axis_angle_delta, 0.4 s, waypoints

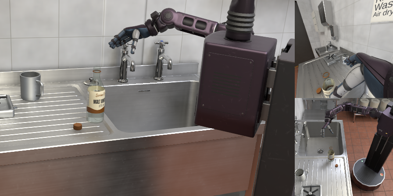R 524 -364 1164, 22 66 -72, 97 -22 9, 81, tips 13 -10 103, 18 89 104, 3 90 105, -11 90 102, -24 88 86. Camera -148 1096 1584, 33 -87 -35, -92 -38 8

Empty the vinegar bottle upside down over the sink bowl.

position: 3.3 0.9 -6.9; rotation: 0.94 -0.26 -0.24 23.5; thumb: 0.0 0.0 0.0; index: 0.0 0.0 0.0; ring: 0.0 0.0 0.0
